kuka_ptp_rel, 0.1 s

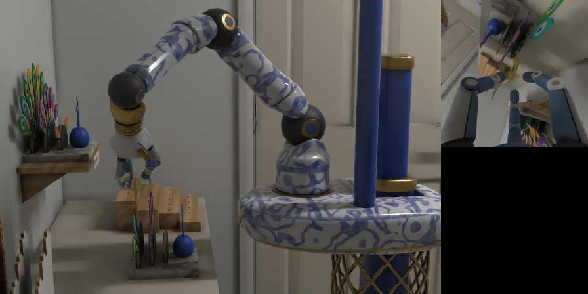R joints -10 38 37 86 -45 91 56, 484 156 1034, 1 -55 -83, 100 2 0, 34, tips 0 -26 147, 22 13 146, -21 13 146. Torso joints 551. Base. Camera 385 1615 1394, -7 -98 -20, -100 7 -1

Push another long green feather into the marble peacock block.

PTP_REL {A1 4.30, A2 -3.38, A3 0.39, A4 3.32, A5 1.52, A6 -3.22, A7 -3.13}
GRIP(34.4)
